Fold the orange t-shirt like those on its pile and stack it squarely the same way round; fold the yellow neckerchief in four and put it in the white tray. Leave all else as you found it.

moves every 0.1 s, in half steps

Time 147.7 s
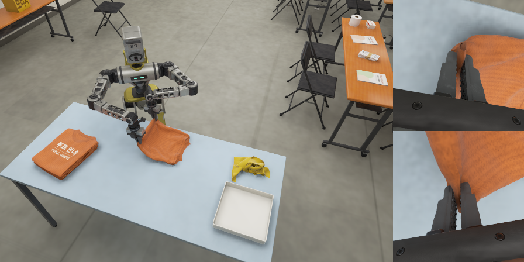C547 R411833540508600497594491467007e343777576 L431833595508600497594491468007e496780617

R506442499 L506442499
R506442499 L508442498
R505442497 L508444498e501462506
R505442497 L505444497e501464506
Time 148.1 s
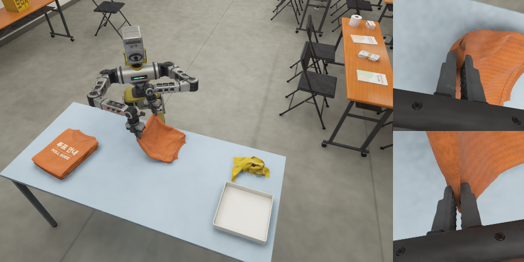C547 R412821539508600497594491468007e345772576 L433821594508600497594491468007e497773618

R506442499 L505442497
R506442499 L506442499e500464507
R506442499 L506442499e501448513
R503448498 L502448499e496450512
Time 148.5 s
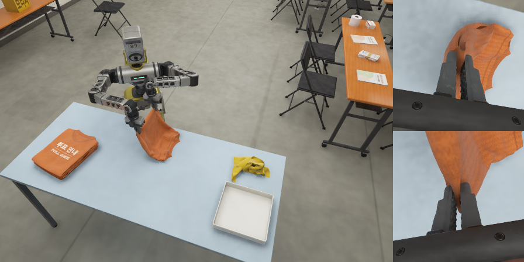C547 R414808539508600497594491468007e348766577 L434808594508600497594491468007e497765620

R500452500499500498500 L498452501501500497500e489454509
R498454501 L497454502500500496500e487452510
R496454500498500497500 L497454502498500497500e487456510
R497454502 L497454502e489458513
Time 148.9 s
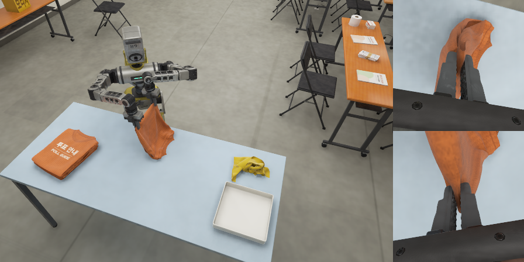C547 R413798539510599496594489468007e348761579 L433799594510599496594489468007e494755622

R496454500501500497500 L497454502499500498500e488456514
R497454502501500497500 L496454500498500497500e485458514
R498452501498500497500 L498454501e486458516
R497454502 L498454501501500497500e485458518
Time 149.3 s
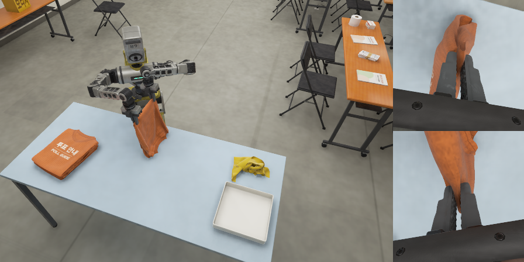C547 R412788539512599496594487468007e349757580 L433789594512599496594487468007e492746625

R497454502498500497500 L498452501501500497500e484462517
R497456502 L495454503498500497500e483464518
R495454503 L493456504e483462522
R494454506 L494456506499500498500e484466519
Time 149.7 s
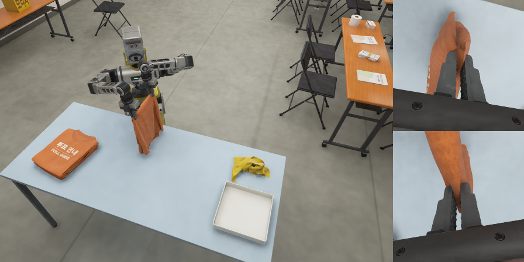C547 R411779540513599495594486468007e350752582 L432779595514599495594485468007e488738629

R494454506499500498500 L496454505e484466519
R493456504 L494456506e481464523
R493456504499500498500 L494456506499500498500e481470519
R496456505 L494456506e482478513
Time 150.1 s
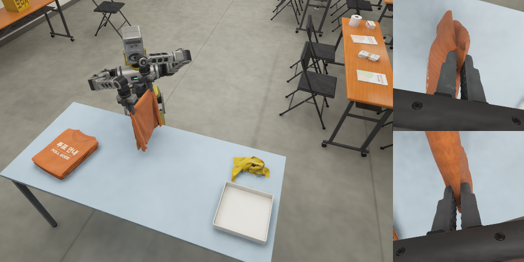C547 R410769541515599495593484468007e351748584 L430769596515599495593484468007e484731633

R497456507499500498500 L494456506499500498500e480476517
R494456506 L496456505e477470523
R494454506499500498500 L494454506499500498500e476474519
R496454505 L494454506e478482511
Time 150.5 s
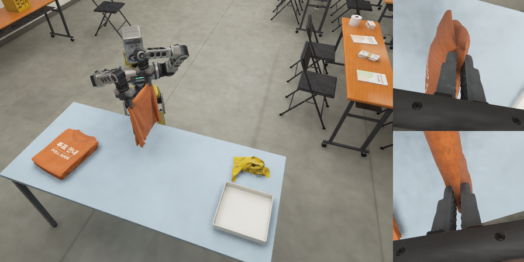C547 R409759542516599494593483468007e355743587 L429760597516599494593483468007e480725637

R496460505499500498500 L496458505499500498500e481486507
R497474502 L499474503
R498490501 L498492501
R500500500
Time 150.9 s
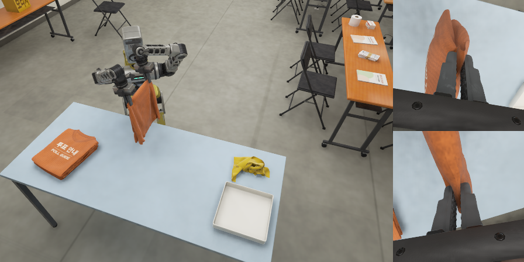C547 R409755543516599494593483468007e358740590 L429755598516599494593483468007e478723638

hold
hold
hold
hold
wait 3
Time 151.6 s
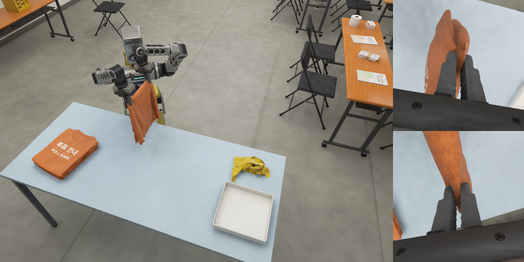C547 R409755543516599494593483468007e358740590 L429755598516599494593483468007e478723638

R498500501 L501500502500502500500
R490498511501510502500 L508500505501512502500
R482498520501522502500e461490501 L514498508501522502500e519500512
R479498527501526502500e452484506 L519498507501524502500e520496521
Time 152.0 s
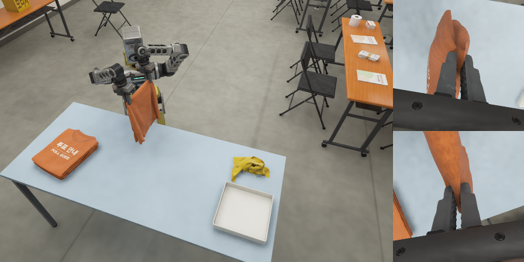C547 R406755546514599493589484458007e353739590 L431755599514599493589484458007e480724639

R478500530502522503500e454482509 L517498508502524503500e520498518
R478500530502522503500e461480512 L516500507502522503500
R480500529502522503500e463478516 L518500506502522503500
R478500530504522502500e466478518 L518500506504522502500
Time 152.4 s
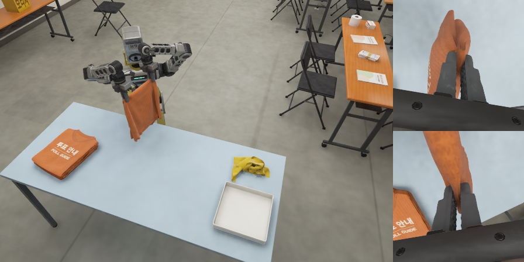C547 R401755552510599492582487444007e344735592 L434755600510599492582487444007e485725642

R479498531504522502500 L515500505504522502500
R479500531504522502500 L514500503502522503500
R482500532502522503500 L514500503502522503500
R482500532502522503500e475484517 L515500502504522502500
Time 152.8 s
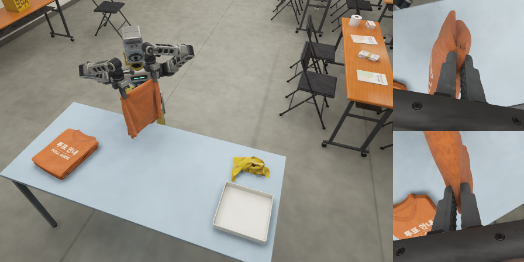C547 R397755559507599492572490431007e338733595 L438755601507600493572490431007e489727642

R483498534504520502500e477478523 L513500502503522501500e512502509
R482498536504520502500e479482522 L513500502503520501500e508496516
R482500536504522502500e478488518 L511498503504522502500e509500511
R484500535504522502500 L512498500502522503500
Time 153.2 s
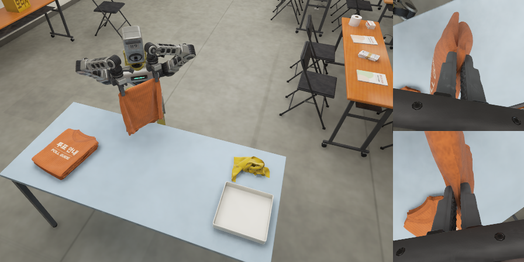C547 R393755566504600494560493420007e332729599 L440755601504600494560493420007e491728644

R486498534504522502500 L511500498502522503500
R486498534504522502500 L509500499503522501500
R487500536504522502500 L509500499503522501500
R487500536503522501500 L508500498504522502500e504500502
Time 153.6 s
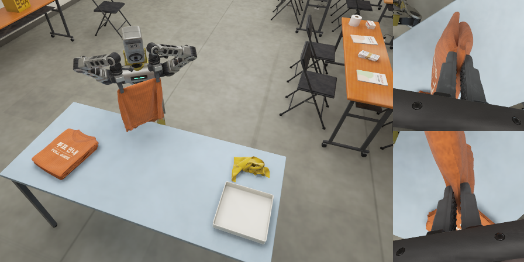C547 R390755574502600496546495412007e328727602 L442755601502600496546495411007e493730643

R488500538503522501500 L508500498505522501500e501494509
R489498540504522502500 L506498499503522501500e500496504
R491500538505522501500 L505500497503522501500
R492500537505522501500 L505500497504520502500
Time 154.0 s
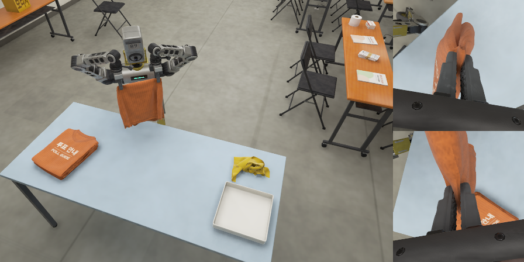C547 R388755582501600498531498405007e324725605 L444755600500600498531498405007e494730643

R491500536504520502500 L505500497503520501500
R494498525503512501500 L503500498502512499500
hold
hold
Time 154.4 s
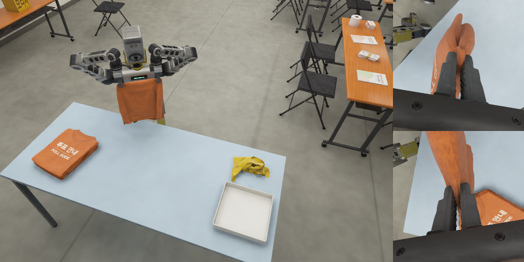C547 R387755586500600500524500403007e323725607 L444755600500600500524500403007e494731642

hold
hold
L498498501500502500500
hold
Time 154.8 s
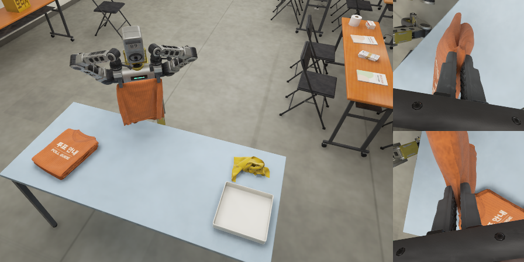C547 R387755586500600500525500403007e323725607 L444755600500600500524500403007e494731642

L500500500
R501498502
hold
hold
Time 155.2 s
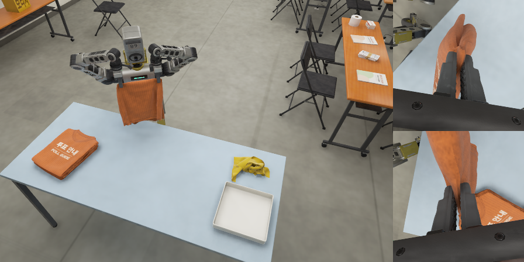C547 R387755586500600500525500403007e323725607 L444755600500600500524500403007e494731642

hold
hold
hold
hold
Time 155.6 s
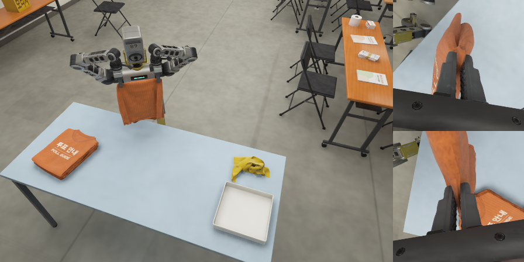C547 R387755586500600500525500403007e323725607 L444755600500600500524500403007e494731642

R500500500500502500500
hold
hold
hold
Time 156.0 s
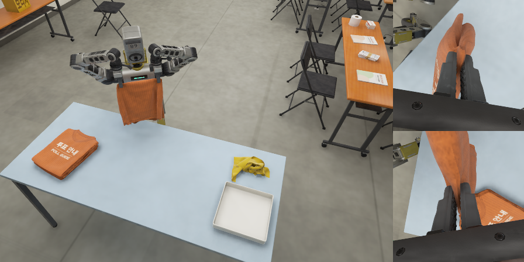C547 R387755586500600500524500403007e323725607 L444755600500600500524500403007e494731642

hold
hold
hold
hold
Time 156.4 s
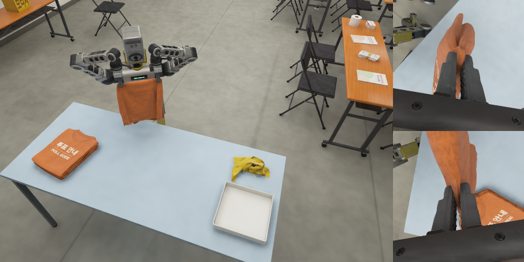C547 R387755586500600500524500403007e323725607 L444755600500600500524500403007e494731642

hold
hold
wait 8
B495500500
B485500500
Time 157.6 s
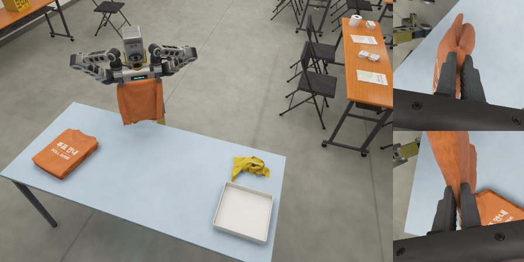C547 R387755587500600500524500403007e323725608 L444755601500600500524500403007e494731642

B473500500
B462500500
B453500500
B445500500
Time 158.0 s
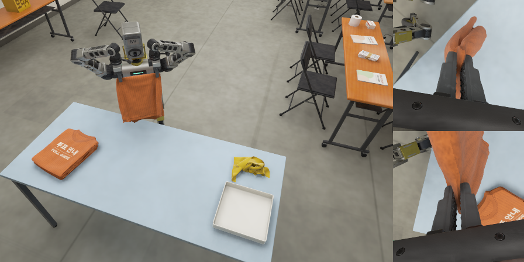C547 R383755604500600500524500403007e319725622 L440755618500600500524500403007e490731657

B439500500
B435500500
B434500500
B435500500
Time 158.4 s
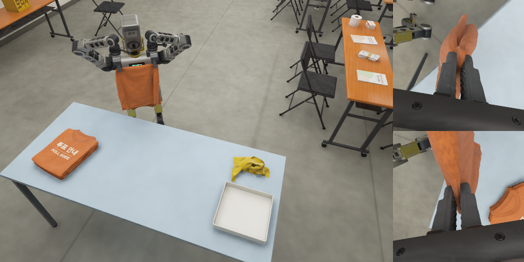C547 R376755631500600500524500403007e312725649 L433755645500600500524500403007e484731683

B438500500
B444500500
B451500500
L501500497501500502500 B461500500
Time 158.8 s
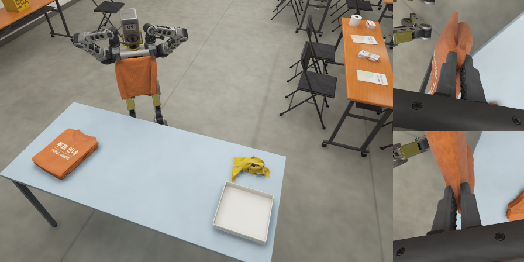C547 R371755654500600500524500403007e307725673 L427755668500600500524499403007e478731707

B471500500
B483500500
B494500498
B500500491
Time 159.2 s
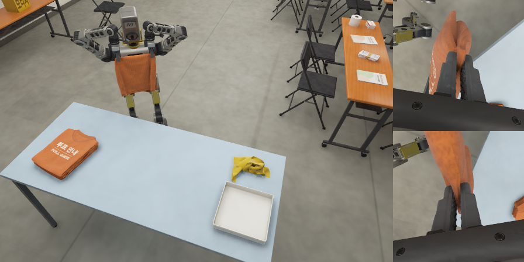C547 R369755660500600500523500403007e304725681 L425755674500600500523500403007e476731715

B501500479
R497500499 B500500466
B500500454
L497500499 B499500443
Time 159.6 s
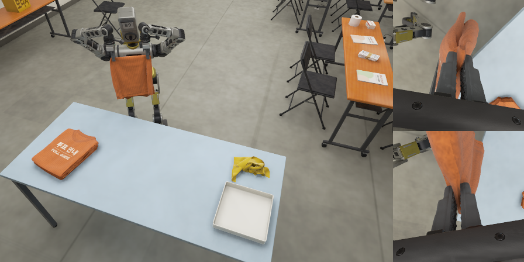C547 R359755661500600500513500401007e298725688 L417755668500600500512500401007e472731706

R498500501 B499500435
B499500429
B500500425
B500500423
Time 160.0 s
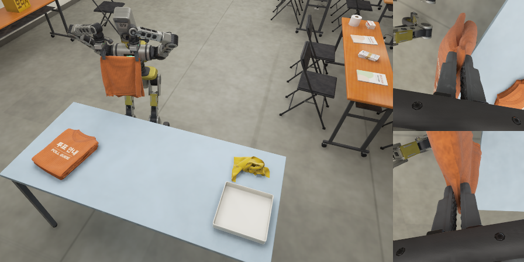C547 R340755667500600500491500400007e287725706 L398755662500600500491500400007e461731687

B500500424
B500500428
B500500434
B500500443
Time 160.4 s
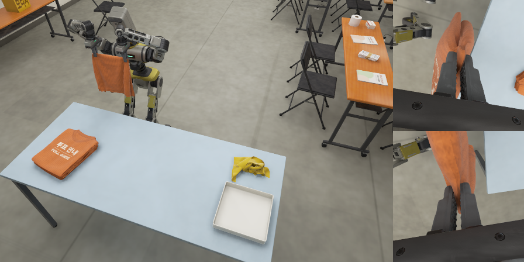C547 R324755677500600500470500404007e280725726 L380755659500600500470500404007e446731671

B500500453
B500500464
B500500476
R502500499 B500500489
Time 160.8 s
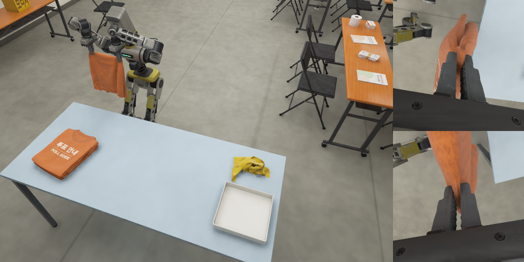C547 R317755682500600500461500408007e278725737 L371755659500600500461500408007e436731663

L503500501
hold
L502498499
hold
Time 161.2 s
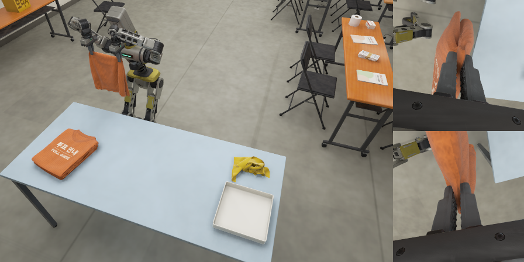C547 R317755682500600500461500408007e278725737 L371755659500600500461500408007e436731663

hold
hold
hold
hold
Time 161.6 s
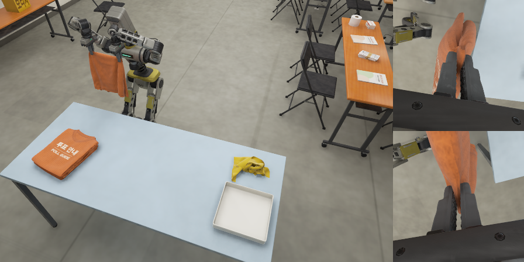C547 R317755682500600500461500408007e278725738 L371755659500600500461500408007e436731663

hold
hold
hold
hold
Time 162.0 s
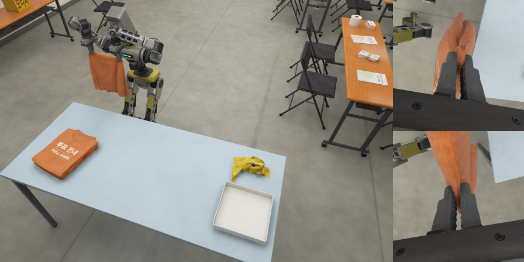C547 R317755682500600500461500408007e278725738 L371755659500600500461500408007e436731663

hold
hold
hold
hold
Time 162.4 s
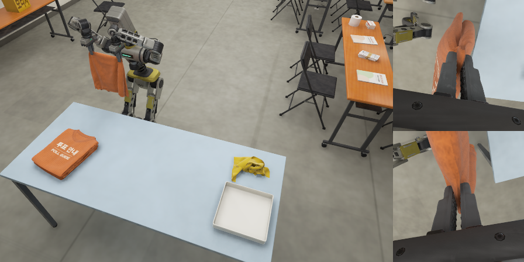C547 R317755682500600500461500408007e278725738 L371755659500600500461500408007e436731663

hold
hold
hold
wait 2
B505500500
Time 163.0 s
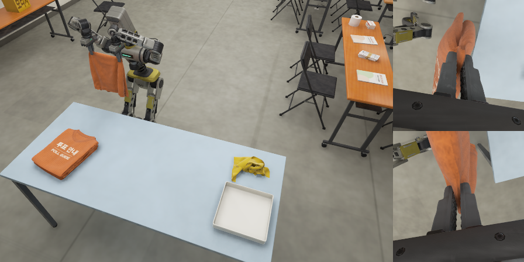C547 R317755682500600500461500408007e278725738 L371755659500600500461500408007e436731663

B516500500
B530500500
B543500499
B553500499
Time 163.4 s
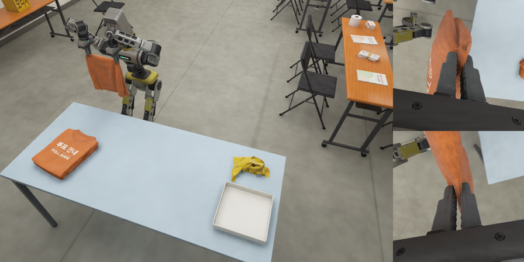C547 R313755672500600500461500408007e274725727 L367755649500600500461500408007e432731653

B560500499
B562500499
B562500499
B558500499
